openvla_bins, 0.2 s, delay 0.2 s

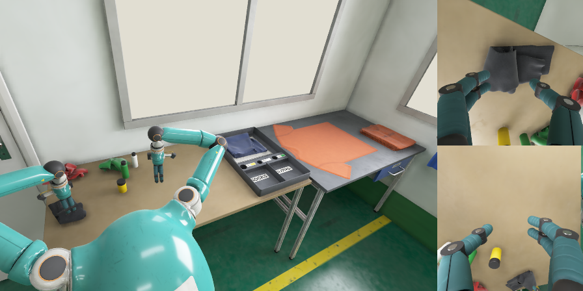R -292 145 1142, -8 83 55, 20 55 -81, 59, tips 0 -39 145, 12 37 147, -12 38 147. L -681 264 1044, -21 73 65, -67 -59 44, 67, tips 0 42 146, 12 -42 147, -12 -41 147. Base. Camera 1727, 8 -83 -55

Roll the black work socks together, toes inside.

128 128 128 128 128 128 121 128 128 128 128 128 128 128 128 128 129 133 130 130 127 131 146 128 131 128 128 126 128 128 125 128 128 128 128
